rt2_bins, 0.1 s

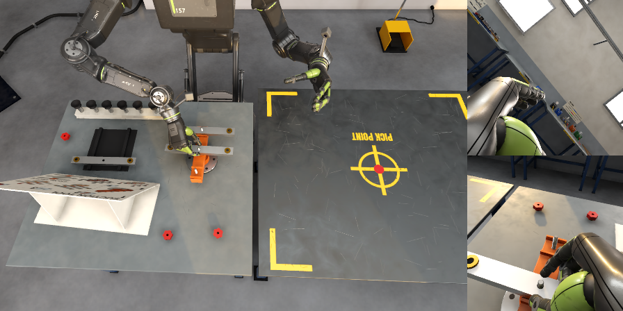R 524 25 95, 2 51 -86, 100 -4 0, 13, tips 16 28 124, 16 67 125, 7 45 63, -10 43 56, -22 42 51. L 456 356 341, 61 -78 13, -76 -62 -17, 96, tips 15 12 123, 21 -106 124, 4 -106 125, -13 -107 122, -28 -104 102. Base. Camera 989 200 965, -45 -4 -89, -5 100 -3

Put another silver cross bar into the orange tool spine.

0 128 128 127 128 128 128 255 128 128 128 128 128 128 128 128 128 128 128 128 128 128 128 128 128 128 128 128 128 0 128 128 128 128 128 128 128 128 128 128 128 128 128 128 128 128 128 128
